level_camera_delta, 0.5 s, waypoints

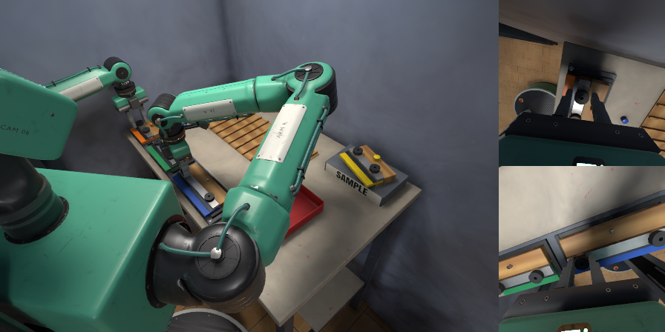R -250 595 636, 0 100 0, 48 0 -88, 27. L -474 596 920, 0 100 0, 75 0 66, 36. Base. Camera 652, -6 68 73, 100 9 0

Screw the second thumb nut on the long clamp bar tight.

R500500500500461500515 L500501500499374500500 B500500500
